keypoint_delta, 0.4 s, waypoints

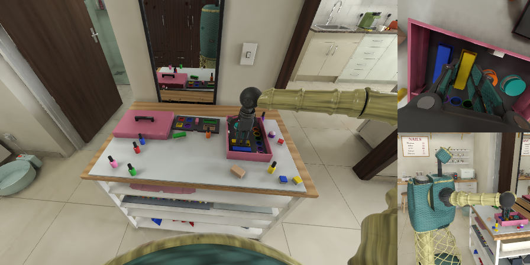R 210 560 559, 1 100 -1, 11 1 99, 30. Base. Head -7 43. Camera 616, 0 68 73, 100 0 0

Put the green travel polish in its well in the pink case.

R452450484508500485491500515 B500500500
